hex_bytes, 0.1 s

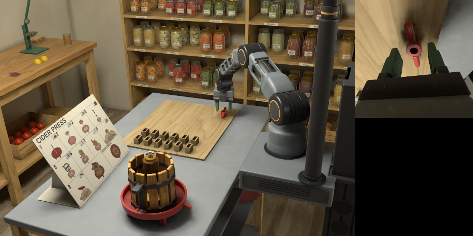R 187 917 1955, 0 100 0, 97 0 -24, 51. Base. Camera 971, -2 44 90, 100 5 0

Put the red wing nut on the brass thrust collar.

80480186180080080074A800800800
